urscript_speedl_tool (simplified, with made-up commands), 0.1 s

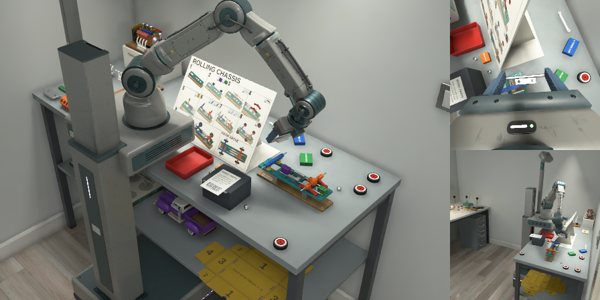R 189 985 1514, -31 82 49, 85 2 52, 83. Base. Camera 1134, 0 57 82, 100 0 0

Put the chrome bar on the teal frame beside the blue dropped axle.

speedl(in_tool([-0.043, -0.110, 0.160, 0.28, 0.19, -0.52]), a=5)
rq_move(77)
set_base([0.000, 0.000, 0.00])
